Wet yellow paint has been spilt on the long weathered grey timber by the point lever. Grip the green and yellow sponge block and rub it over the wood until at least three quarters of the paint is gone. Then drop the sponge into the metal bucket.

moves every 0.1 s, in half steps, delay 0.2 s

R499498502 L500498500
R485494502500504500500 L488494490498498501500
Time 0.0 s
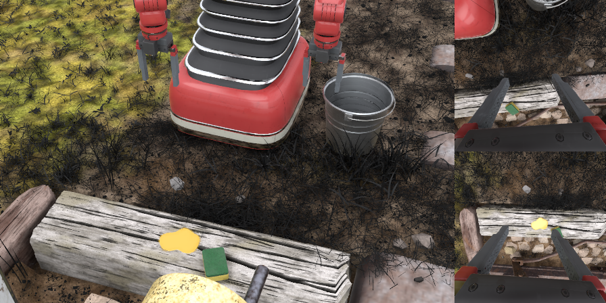C542 R452714560500600500594500465080e445639608 L563731572500600500594500465080e575656620

R462484503498510501500 L468488472493494502500
R424472505493518502500 L441478445487490502500
R391460510491526504500 L415468419480484505500
R364452517491532504500 L400462400476480505500
R356446523491534504500 L389460393475478507500
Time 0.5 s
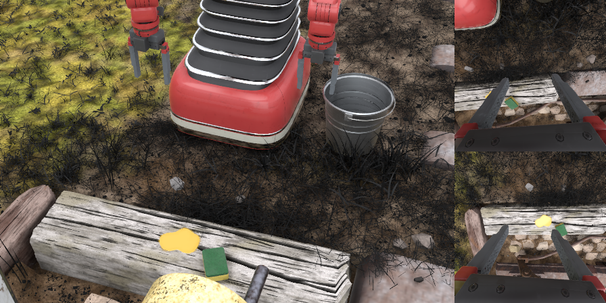C542 R444711560499600498591500459080e441638610 L557729566499600495595499469080e573657618

R352444530488534505500 L386460392475478507500
R353444539488534505500 L384458389473478507500
R355446548488536505500 L383456387472478509500
R357446556488536505500 L384458389471478508500
R363448562488534505500 L385456388471478508500
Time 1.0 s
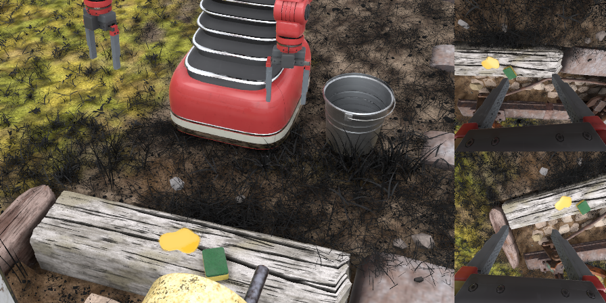C542 R412700565494599490578498437080e421631620 L533720542497597477599500485080e557658604

R370448569491534504500 L387456388471478508500
R390454564491530504500 L386456390473478507500
R414462552493524502500 L387454388471478506500
R446476534495514503500 L388456391471478506500
R474488517 L394456392471478506500
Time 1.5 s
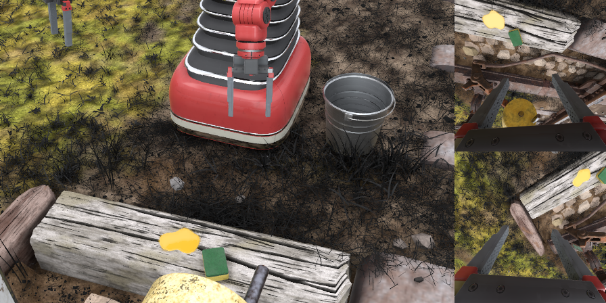C542 R384689578488598485559495420080e405627635 L508712517497590457600504502080e536656591

Re495528496 L408462407476480505500
L427468427480486505500
L455478454486490504500
L479486477
L498494493
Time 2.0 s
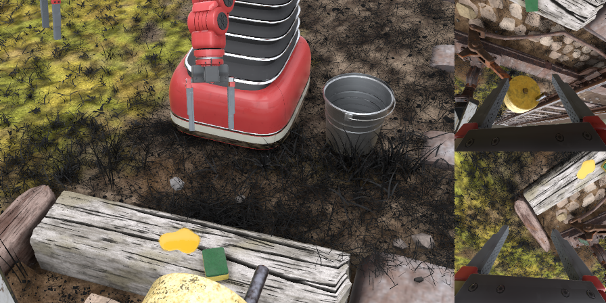C542 R379687581486598484556494417080e401629639 L487704496501582442598509515080e511649580

hold
hold
hold
hold
hold
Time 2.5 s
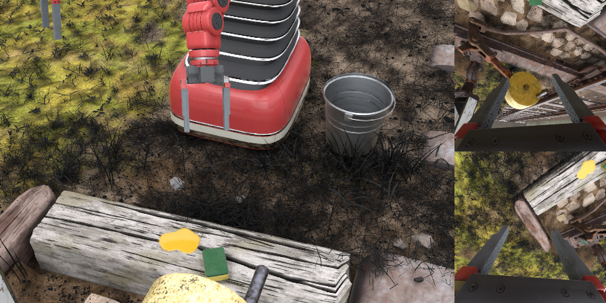C542 R379687582486598484556494417080e401629639 L485703494501581441598510517080e507648579

R502494499 L504496501
hold
L504496501
hold
hold
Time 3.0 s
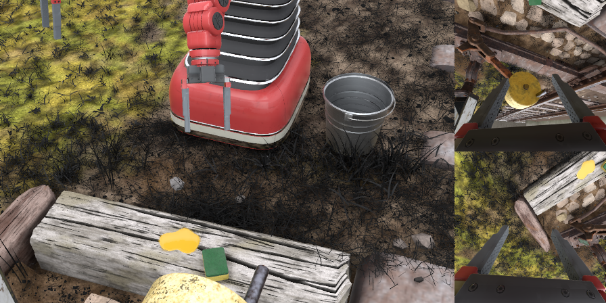C542 R379687581487598484556494417080e401629639 L486703494501580441598510517080e508648579

hold
R502502501 L502502501
R502508501 L502508501
R502516501e499522496 L502516501e499514498
R501524502e501528496 L500524500e501520496
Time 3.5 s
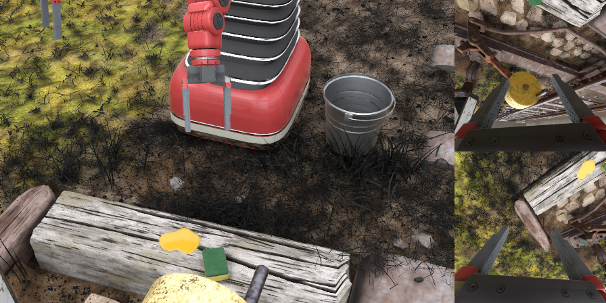C542 R379687581487598484556494417080e401629639 L486703494501580441598511517080e508648579

R499532502e499538498 L502532501e501536496
R501538502e499542498 L499538502e501542496
R502544501e499552498 L502544501e499550498
R502552501e501558496 L500552500e496556499
R500560500e501564496 L500558500e496560501
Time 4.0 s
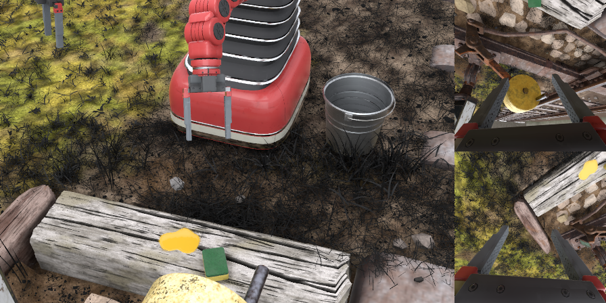C542 R379694581487598484556494417080e401635639 L486710494501580441598511517080e508653579

R500566500e503566497 L502566501e496562501
R502564501e502564499 L502566501e496560501
R501560502e502560499 L501562502e496558499
R501558502e501558498 L501558502e496558499
R499554502e501558498 L501556502e498558499
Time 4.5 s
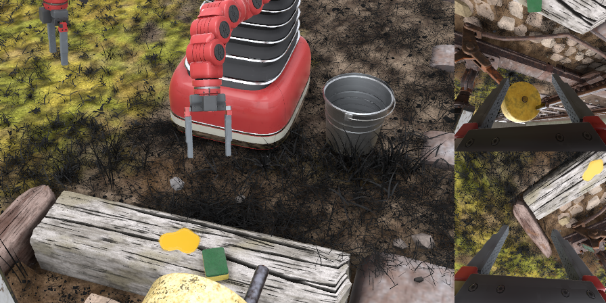C542 R379708581487598484556494417080e401649639 L486724494501580441598511517080e508666579

R500552500e501558496 L502554501e498556499
R499552502e501556498 L500552500e498556499
R502552501e501556498 L500552500e496556499
R501554502e501556498 L500554500e496556499
R502554501e501558498 L502554501e498556499
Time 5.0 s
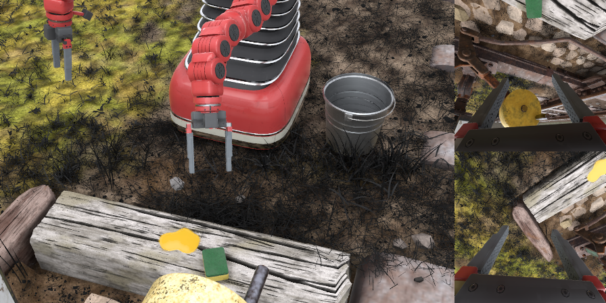C542 R379721581487598484556494417080e401661639 L486737494501580441598510517080e508679579

R500554500e501558498 L502554501e498556499
R502556501e501558496 L501556502e498556499
R500556500e501558498 L499556502e498556499
R501552502e501556498 L499554502e498554501
R499552502e501556498 L500552500e498556499
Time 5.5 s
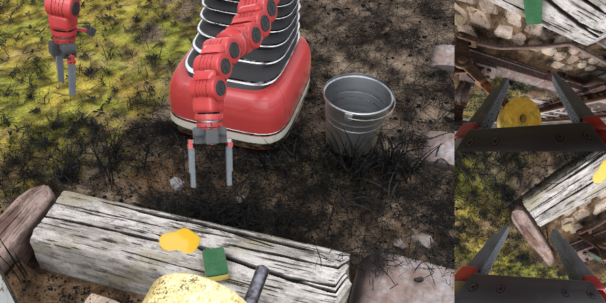C542 R379734581487598484556494417080e401674639 L486750494501580441598510517080e508691579

R499552502e501556498 L502554501e498556499
R500552500e501556496 L502552501e498556499
R502552501e501556498 L502552501e498556499
R502552501e501556498 L500552500e498556499
R502554501e501558498 L500554500e496556499
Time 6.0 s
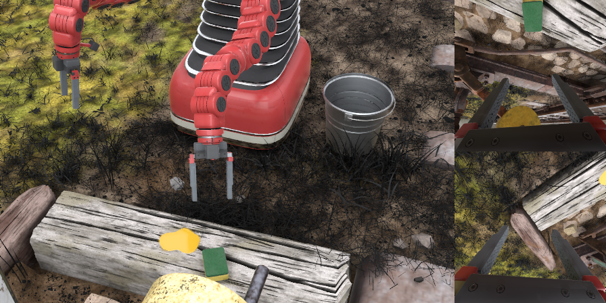C542 R379746581487598484556494417080e401686639 L486762494501580441598510517080e508704579

R500556500e501560498 L500556500e498558499
R500554500e501558498 L500554500e498556501
R500554500e501558498 L502556501e498558499
R500552500e501556498 L502552501e498556499
R502552501e501556498 L500554500e498556499
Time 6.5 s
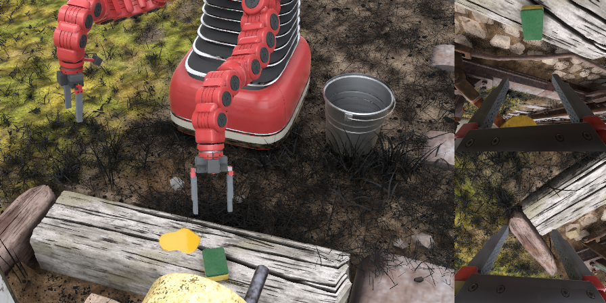C542 R379758581487598484556494417080e401699639 L486774494501580441598510517080e508716579

R499554502e501556498 L500554500e498556499
R502552501e501556498 L500554500e498556499
R500556500e501558498 L501554502e498558499
R502554501e501558498 L499554502e498558499
R499554502e501558498 L500554500e498558499
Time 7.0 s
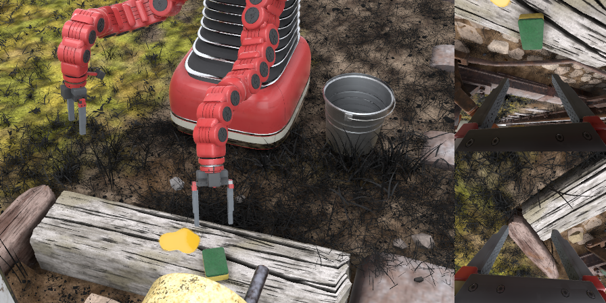C542 R379771581487598484556494417080e401711639 L486787494501580441598510517080e508729579

R499550502e501556498 L500552500e498556499
R500546500e499554498 L502544501e501552498
R500538500e499548498 L502538501e501548498
R502530501 L500530500
R500522500 L500522500e498528499
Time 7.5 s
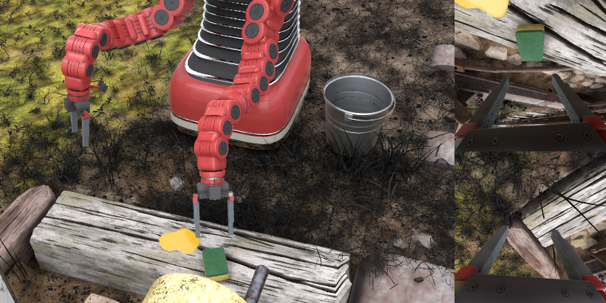C542 R379783582487598484556494417080e401723639 L486799494502580441598510517080e508741579

R502512499 L498512499
R501508498 L500508500
hold
hold
L502500501
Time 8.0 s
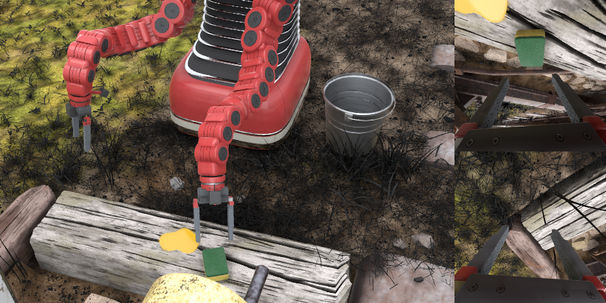C542 R379787581486598484556494417080e401729639 L486803494501580441598511517080e508747579

hold
hold
R502502501 L502504501
R502514501 L500516500e496522501
R502530501 L500530500
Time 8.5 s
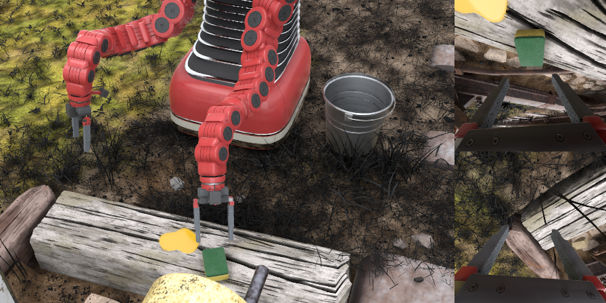C542 R379787581487598484556494417080e401729639 L486803494501580441598511517080e508746579

R500538500e501540498 L500538500e496546501
R500528500 L500528500
hold
L500500500
hold
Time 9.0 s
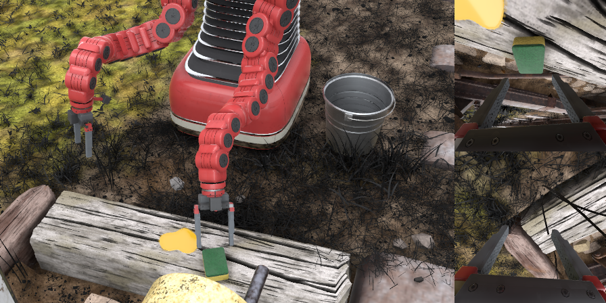C542 R379793581487598484556494417080e401735639 L486809494502581441598510517080e508753579

L500498500
R500498500
hold
L499508498
L498530493
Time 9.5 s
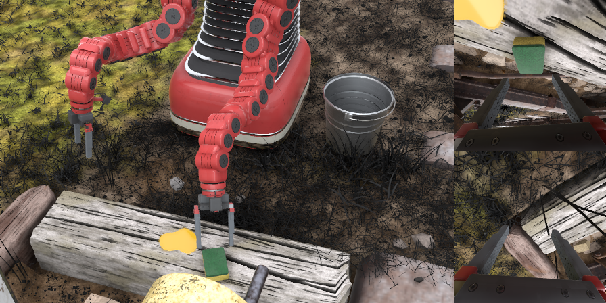C542 R379793581487598484556494417080e401735639 L486809494501580441598510517080e508753579

L498550487
L498562485
L497558482
L498554485
L499542489498502499497
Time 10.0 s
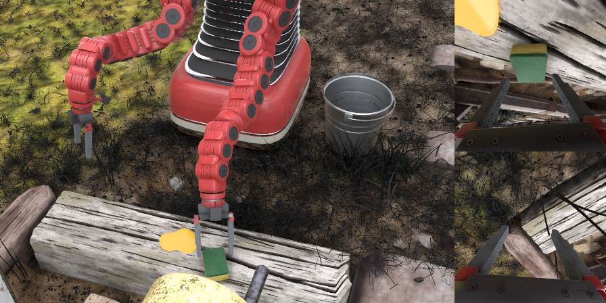C542 R379793581486598484556494417080e401735639 L486818492501581441598510517080e505753578

L497522495
hold
L498496499499500502497
hold
L500496500500500500497
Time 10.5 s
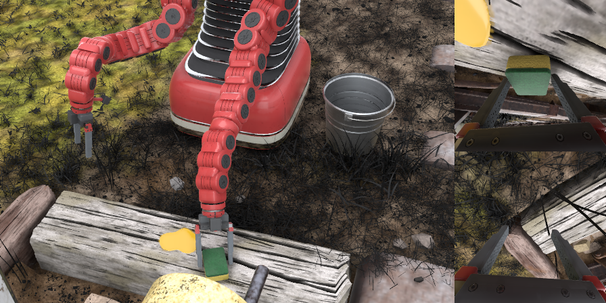C542 R379793581487598484556494417080e401735639 L486826490502580440598510516074e500750574

L498498499500500500500
L498498499500500500497
hold
L502498501500500500497
hold
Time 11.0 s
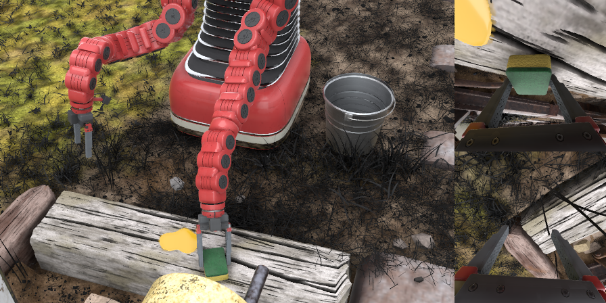C542 R379793581487598484556494417080e401735639 L485825490501580441598510516068e499750574

L501498502500500500497
hold
L499498502500500500497
L500496500
L500496500500500500497
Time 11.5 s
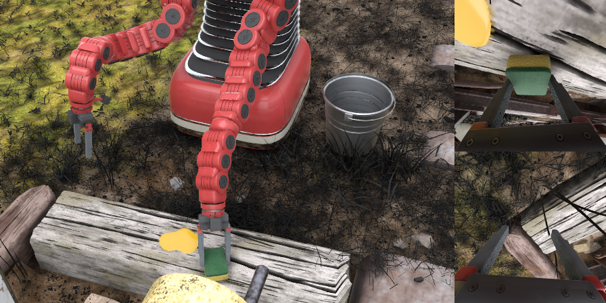C542 R379793581487598484556494417080e401735639 L486826490501580441598510516060e500750574

hold
L500498500500500500497
hold
L500498500500500500497
hold
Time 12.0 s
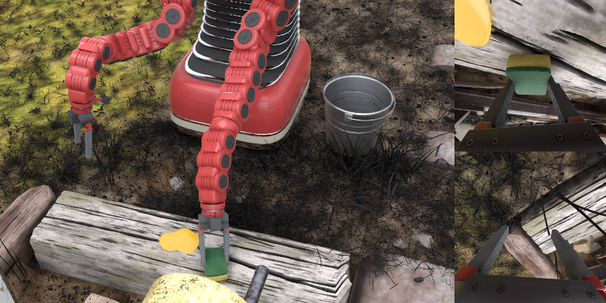C542 R379793581487598484556494417080e401735639 L486825490501580441598510516056e500750574

L502498501500500500497
hold
L502498501499500502497
hold
L500498500500500500497
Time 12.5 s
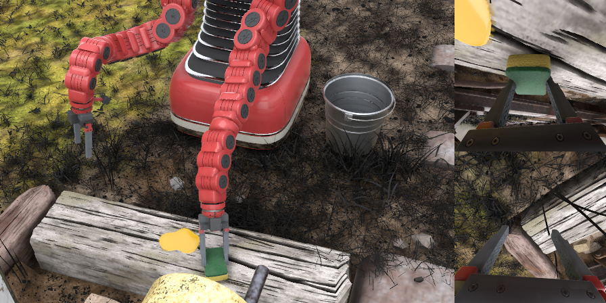C542 R379793581487598484556494417080e401735639 L486825490501580441598510516051e499750574

hold
L500498500500500500497
hold
L502498501500500500497
L500498500
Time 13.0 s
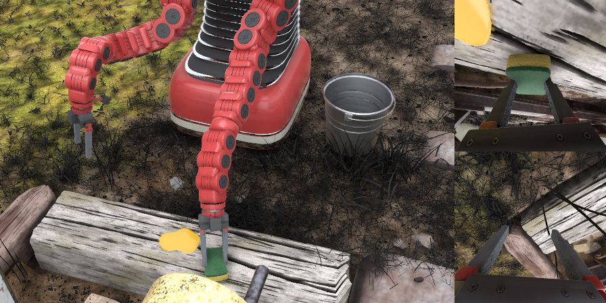C542 R379793581487598484556494417080e401735639 L486825490501580441598510516048e500750574

L500498500500500500497
hold
L499498502500500500497
L501492504
L501476511500500500497
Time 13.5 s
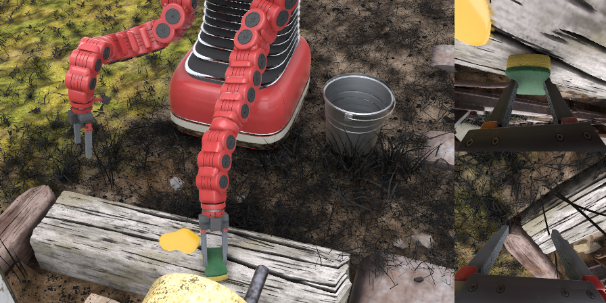C542 R379793581487598484556494417080e401735639 L486825490501580441598510516044e500750574

L502466515500502500500
L501468519502510499497
L500478521506522495500
L498486529509538492497
L496488536511552491500
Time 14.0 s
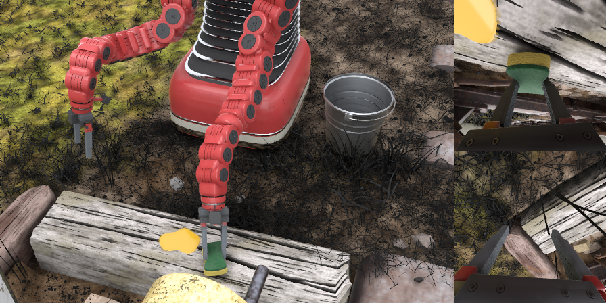C542 R379793581487598484556494417080e401735639 L486821493500581441599510513041e504754578

L493490546513562489500
L494496550516566488500
L495498553517566486497
L495496544513558489500
L498496537511546491500
